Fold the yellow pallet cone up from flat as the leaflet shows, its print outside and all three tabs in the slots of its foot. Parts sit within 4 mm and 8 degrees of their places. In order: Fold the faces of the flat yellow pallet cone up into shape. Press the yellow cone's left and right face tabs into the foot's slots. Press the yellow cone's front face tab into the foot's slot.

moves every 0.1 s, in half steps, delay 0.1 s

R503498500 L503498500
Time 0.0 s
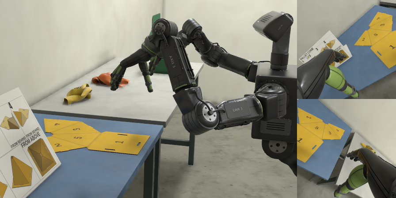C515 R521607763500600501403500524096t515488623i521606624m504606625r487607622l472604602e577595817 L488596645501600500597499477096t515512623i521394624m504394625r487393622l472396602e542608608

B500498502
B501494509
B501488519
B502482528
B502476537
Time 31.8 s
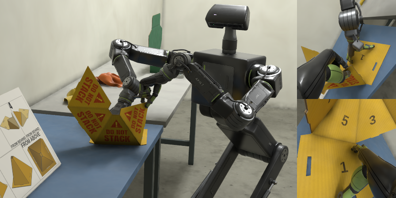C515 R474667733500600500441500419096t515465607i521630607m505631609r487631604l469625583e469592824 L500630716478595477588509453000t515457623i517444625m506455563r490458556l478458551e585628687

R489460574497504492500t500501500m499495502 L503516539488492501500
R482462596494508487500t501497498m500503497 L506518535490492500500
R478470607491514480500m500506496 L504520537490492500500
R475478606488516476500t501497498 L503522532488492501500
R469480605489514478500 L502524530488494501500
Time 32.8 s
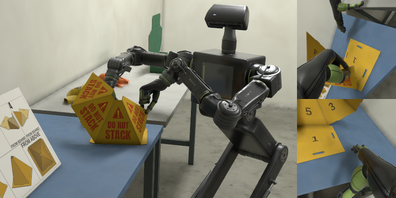C515 R460653782528594481428508431096t515464606i521630607m504630608r487631604l469625583e491613880 L500643735483585451594500467000t514457623i517444625m506455563r490458556l478458551e575631697

R459474559494508487500 L501546526478488503500e475502527
R472480537497506492500 L503544522481488504500e476490522
R488488514499502496500 L502540516482490503500e476478517
L501526509488492501500t506492497e481478511
R502498499 L502510503e490488507
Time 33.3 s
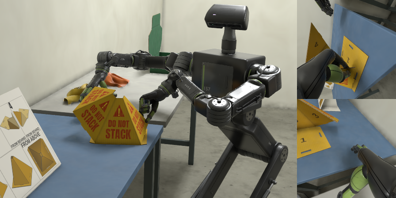C515 R452649792535591475425511435096t515464606i521630607m504630608r487631604l469625583e494616883 L500653740486575435597498476000t514457624i517444625m506455563r490457556l478458551e570629701

L503502500
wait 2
R502498499
hold
R502498496 L503500498
hold
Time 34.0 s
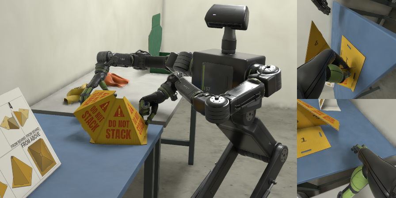C515 R452649792535591476425511435096t515464606i521630607m504630608r487631604l469625583e494616883 L500655741487574434598498478000t515457624i517444625m506455563r490457556l478458551e569628702

hold
L502500499
hold
R502494499t500504504i500494505m500494505r500494505l502495506
R492476496t500512510i500488510m500488510r500488510l503490511
R480454490501500502500i500488510m500488510r500488510l502490510
R467434474503500505500t500510507i500487509m500488509r500488509l501489510
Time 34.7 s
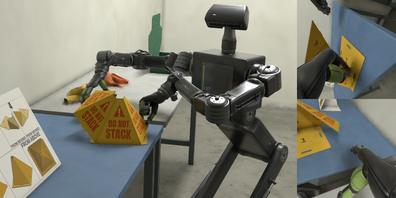C515 R451647792535591476425511435096t515467610i521625612m504625613r487626609l471621589e493615882 L500655741487574434598498478000t515457624i517444625m506455563r490457556l478458551e569628702

R458424459503500505500t500506504i500486509m500487508r500487508l500489509
R454426442503500505500t500504502i500487507m500487506r500487506l500490508
R453436430502500506500t500504502i500487505m500487503r500487504l500491506
R455448419503500508500t500505502i500495502m500495501r500493502
R459458414502500506500t500507504i500498501m500494500r500494501e460440420
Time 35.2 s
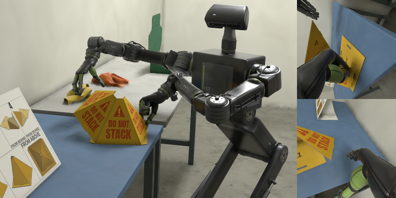C515 R438628778531593479424510435096t515480619i521602625m504603625r487604621l472603603e479598865 L500655741487574434598497478000t515457624i517444625m506455563r490457556l478458551e569628702

R461468407502500506500t500508504i500497500r500497500l501497502e466442414
R464476405503500508500t500511504m500497500e471450408
R469488402505500507500t500503500i500497500m500498500e476460401
R473496399503500505500t500505501i500497500m500498500
R477506399502500506500t500503501i500501500m500500501
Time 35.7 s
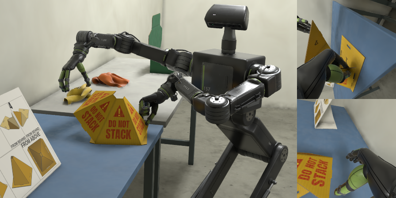C515 R429623755527595482425509435092t515492624i521599625m504599625r487600622l472600605e473587845 L500655741487574434598497478000t515457624i517444625m506455563r490457556l478458551e569628702

R482514400503500508500m500501500
R491524401503500508500
R498534404502500506500
R507550409501500504500
R518560421
